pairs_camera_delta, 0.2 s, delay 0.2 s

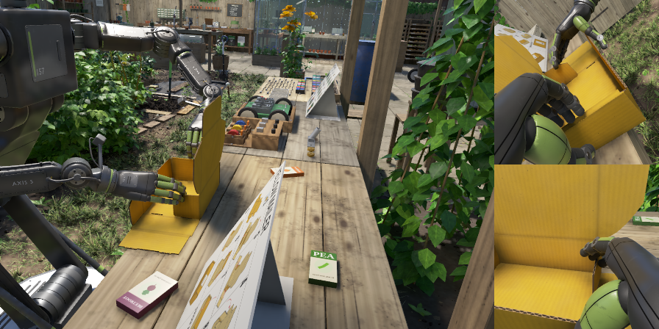R -232 77 1012, 34 43 84, 94 -14 -31, 96, tips 17 -20 119, 21 113 119, 5 117 120, -13 115 117, -28 111 98. L -169 -34 1215, -9 99 10, 16 -9 98, 36, tips 15 -21 124, 22 -72 125, 4 -72 127, -13 -72 122, -27 -75 109. Base. Camera 514, 5 -93 -37

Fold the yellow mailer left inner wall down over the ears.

R: position x=-6 y=+11 z=+9 rotation rx=+1.2 ry=-1.3 rz=+3.1 thumb thumb_x=+0 thumb_y=+0 thumb_z=+0 index index_x=+0 index_y=+0 index_z=+0 middle middle_x=-16 middle_y=-20 middle_z=+2 ring ring_x=+9 ring_y=-18 ring_z=+5 little little_x=+0 little_y=+1 little_z=-1 | L: position x=-1 y=-11 z=-30 rotation rx=+4.5 ry=-1.5 rz=-0.8 grip=+3 thumb thumb_x=+0 thumb_y=+0 thumb_z=+0 index index_x=+0 index_y=+0 index_z=+0 middle middle_x=+0 middle_y=-3 middle_z=-1 little little_x=+0 little_y=+0 little_z=+0 | base forward=+0 left=+0 turn_left=+0.0
